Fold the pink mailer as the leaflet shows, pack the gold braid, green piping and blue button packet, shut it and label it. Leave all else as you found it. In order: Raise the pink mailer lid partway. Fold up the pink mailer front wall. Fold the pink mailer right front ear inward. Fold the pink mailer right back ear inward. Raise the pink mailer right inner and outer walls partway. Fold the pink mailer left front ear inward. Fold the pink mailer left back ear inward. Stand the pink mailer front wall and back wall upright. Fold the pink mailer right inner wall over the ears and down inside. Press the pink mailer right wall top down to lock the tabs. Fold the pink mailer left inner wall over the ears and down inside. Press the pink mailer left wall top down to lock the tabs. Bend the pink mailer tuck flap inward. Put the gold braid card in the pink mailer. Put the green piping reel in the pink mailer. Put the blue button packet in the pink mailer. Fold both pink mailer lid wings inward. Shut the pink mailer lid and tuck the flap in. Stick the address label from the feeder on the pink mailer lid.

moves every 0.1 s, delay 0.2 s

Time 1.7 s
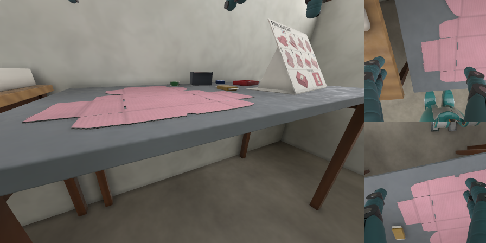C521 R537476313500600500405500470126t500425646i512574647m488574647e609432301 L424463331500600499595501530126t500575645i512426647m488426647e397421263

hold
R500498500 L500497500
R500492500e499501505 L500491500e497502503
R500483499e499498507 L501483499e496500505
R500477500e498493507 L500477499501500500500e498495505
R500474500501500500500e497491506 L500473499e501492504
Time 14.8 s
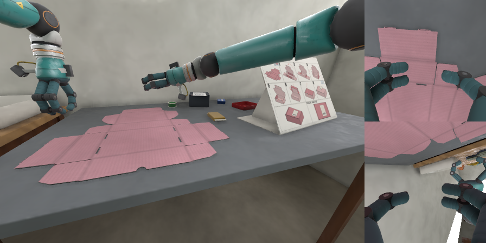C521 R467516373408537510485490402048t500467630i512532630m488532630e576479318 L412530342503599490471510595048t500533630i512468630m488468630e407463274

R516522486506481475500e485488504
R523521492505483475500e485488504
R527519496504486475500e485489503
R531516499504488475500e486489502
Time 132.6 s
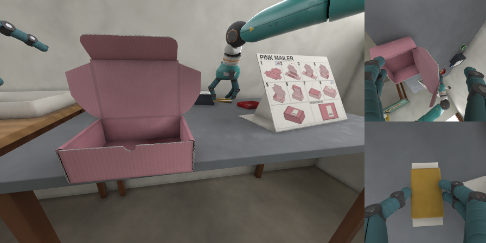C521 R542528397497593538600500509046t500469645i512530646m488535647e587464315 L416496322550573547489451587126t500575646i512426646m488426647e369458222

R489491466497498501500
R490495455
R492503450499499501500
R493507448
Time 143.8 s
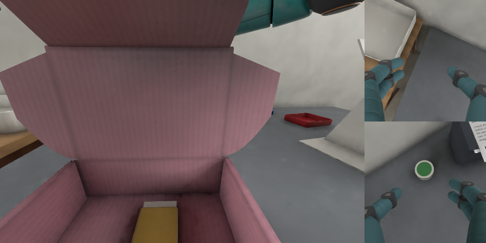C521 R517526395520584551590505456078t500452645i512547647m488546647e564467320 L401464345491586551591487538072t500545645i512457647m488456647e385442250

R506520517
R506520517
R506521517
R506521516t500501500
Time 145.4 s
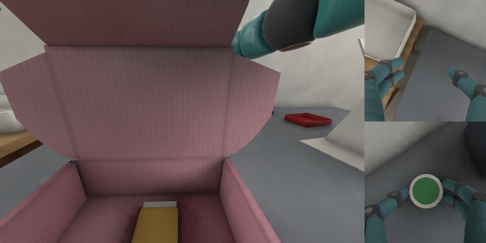C521 R522545411521584550589505455054t500464645i512536647m488536647e547480318 L401464345491586551591487538072t500545645i512457647m488456647e385442250

Rt500504499i500497499m500497499
Rt500509498i500494499m500494499
R500496500t500513497i500492498m500492498
R500491499
R497483494i500491499m500491499
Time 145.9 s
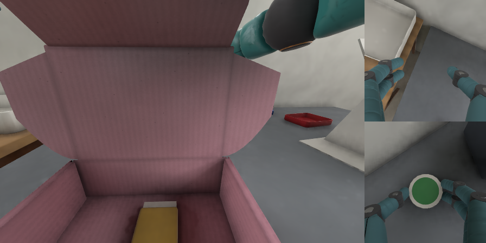C521 R522545411521584550589505455050t500466645i512533647m488533647e547480318 L401464345491586551591487538072t500545645i512457647m488456647e385442250

R494476487
R492467481t500511498
R492465478m500491498
R494476485
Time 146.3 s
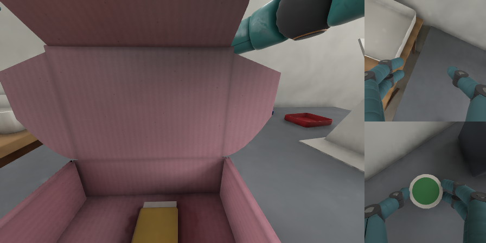C521 R520535406521584551589505455049t500467645i512533647m488533647e556473320 L401464345491586551591487538072t500545645i512457647m488456647e385442250

hold
hold
hold
R496480495
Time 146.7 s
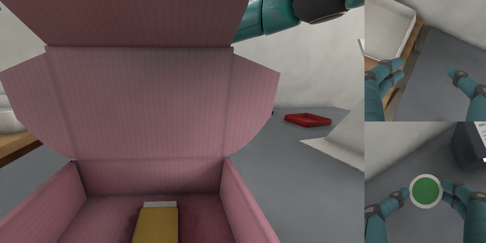C521 R519529402521584551589505455049t500467645i512533647m488533647e560469320 L401464345491586551591487538072t500545645i512457647m488456647e385442250

R493461490500501500500
R492452488501502500500
R492454487500502500500
R492454487500502500500
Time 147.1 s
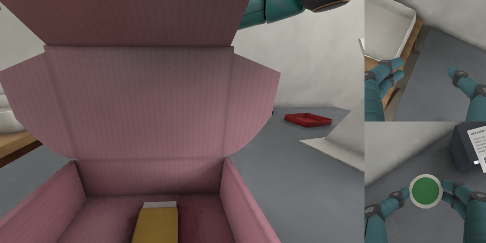C521 R517516398521583551588506454049t500467645i512533647m488533647e561462320 L401464345491586551591487538072t500545645i512457647m488456647e385442250

R492454488500502500500
R492454488
R492453487500502501500
R492454487
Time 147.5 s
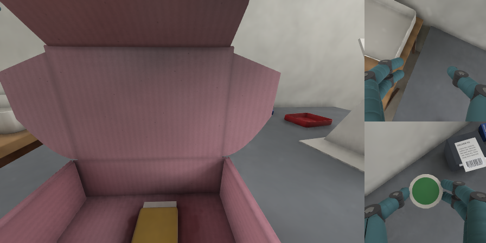C521 R513495393522583551587506452049t500467645i512533647m488533647e560452319 L401464345491586551591487538072t500545645i512457647m488456647e385442250

R492454488500502500500
R491454488
R492453488500502500500
R492454487
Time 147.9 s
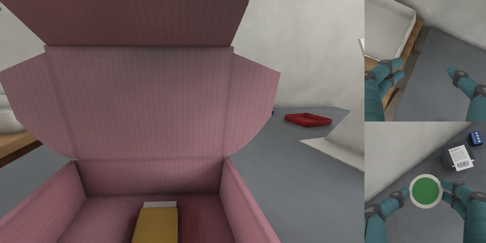C521 R510475387523583550586507450049t500467645i512533647m488533647e556442317 L401464345491586551591487538072t500545645i512457647m488456647e385442250

R492457488500501500500
R495473493501501500500
R498491497
hold
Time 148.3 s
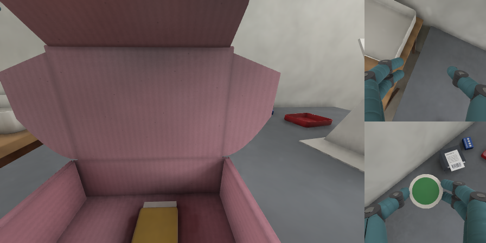C521 R507458383523583550585507448049t500467645i512533647m488533647e551434313 L401464345491586551591487538072t500545645i512457647m488456647e385442250

hold
hold
hold
R501500500
hold
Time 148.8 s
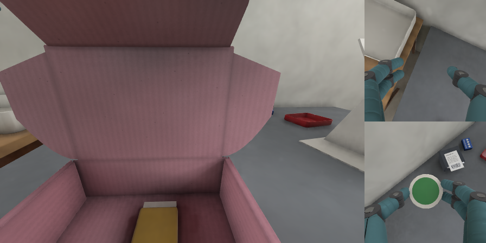C521 R507458383524583550585507448049t500467645i512533647m488533647e551434313 L401464345491586551591487538072t500545645i512457647m488456647e385442250

hold
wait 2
B500498497
B500494491
B501490485
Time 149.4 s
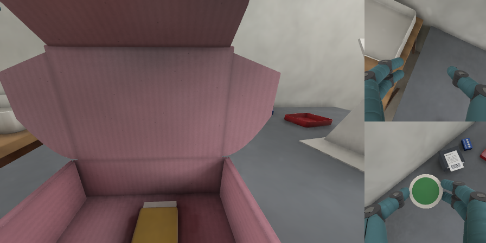C521 R507458383524583550585507448049t500467645i512533647m488533647e552434313 L401464345491586551591487538072t500545645i512457647m488456647e385442250

B502486479
B503482473
B503478468
B503475463
